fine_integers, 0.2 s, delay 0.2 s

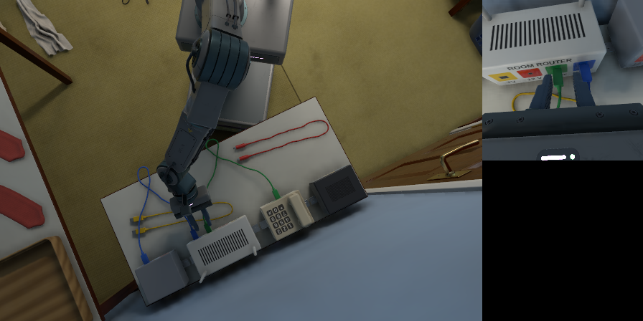R 721 46 916, 65 38 -66, 51 -86 1, 30. Camera 629 155 1938, -12 -2 -99, -15 99 0
72068,4603,91571,-25917,-7150,-11740,2980

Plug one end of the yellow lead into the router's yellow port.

71526,1195,93600,-28082,-3331,-11775,2980
